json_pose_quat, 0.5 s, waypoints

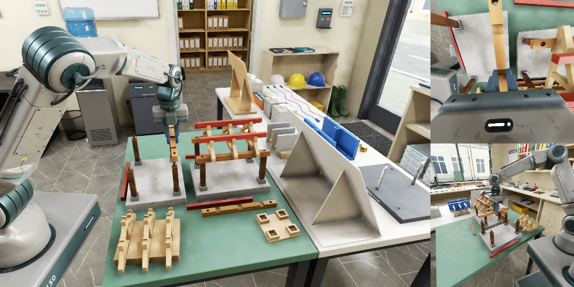R 401 358 192, -1 1 -100, 96 27 -1, 17. Base. Camera 606 -452 637, -6 87 -49, 100 7 0
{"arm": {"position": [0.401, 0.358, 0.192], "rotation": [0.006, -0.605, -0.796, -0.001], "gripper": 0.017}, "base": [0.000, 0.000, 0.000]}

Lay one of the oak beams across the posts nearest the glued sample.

{"arm": {"position": [0.400, 0.358, 0.185], "rotation": [0.001, -0.606, -0.796, 0.001], "gripper": 0.000}}
